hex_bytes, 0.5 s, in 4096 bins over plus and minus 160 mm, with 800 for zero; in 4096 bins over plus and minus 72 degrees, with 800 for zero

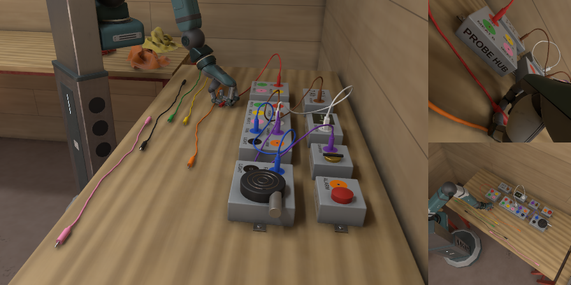R 29 485 1182, -6 98 -18, 90 -2 -44, 0, tips 18 37 105, 19 59 106, 7 44 67. Base. Camera 481, 0 46 89, 100 0 0

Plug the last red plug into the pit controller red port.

7E38257E3722620631FFF80C80B7F780080080080080E7DD800800800
